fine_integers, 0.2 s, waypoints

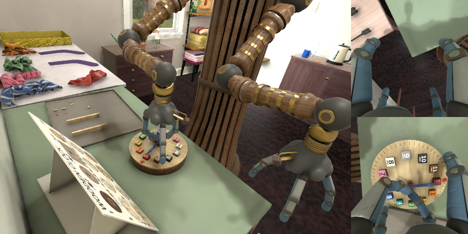R 644 -41 78, 0 0 -100, 64 -77 0, 0, tips 0 -7 159, 119 0 176, 0 7 159, -116 0 177. L 629 439 106, 0 0 -100, 0 -100 0, 195, tips 0 110 179, 110 0 179, 0 -110 179, -110 0 179. Base. Camera 1187 285 603, -76 -37 -54, -50 86 10
64382,-4141,7769,-29553,-10610,-44,0,0,-700,15931,11923,-2,17596,1,745,15939,-11591,0,17677,62851,43896,10618,-31409,1,19,19540,0,10971,17885,10983,0,17879,0,-10982,17880,-10984,1,17879,0,0,0

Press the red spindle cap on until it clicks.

64363,-4189,7125,-29512,-10743,26,376,0,-1700,16231,12976,-2,16994,1,1594,16189,-12937,0,16928,62945,43900,10596,-31407,0,16,19540,0,10971,17885,10983,0,17879,0,-10982,17879,-10984,1,17879,12,32,0
